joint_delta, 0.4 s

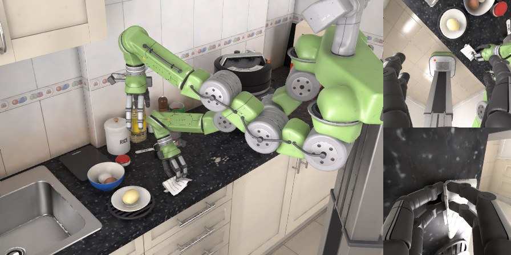R joints 16 35 25 21 140 142 -26, 522 -261 932, -38 38 -84, -60 59 54, 0, tips 18 -9 144, 18 7 144, -18 9 145, -18 -7 144. L joints -26 87 21 7 115 153 -129, 635 -67 1336, 0 0 -100, 0 -100 0, 126, tips 18 74 147, 18 -74 147, -18 -74 147, -18 74 147. Torso joints 832. Camera 389 1146 2022, 5 -86 -51, -100 -6 1

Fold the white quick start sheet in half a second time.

R484382602589469497524531t500486502i500516503m500515502r500484502 L500503493503501499501500
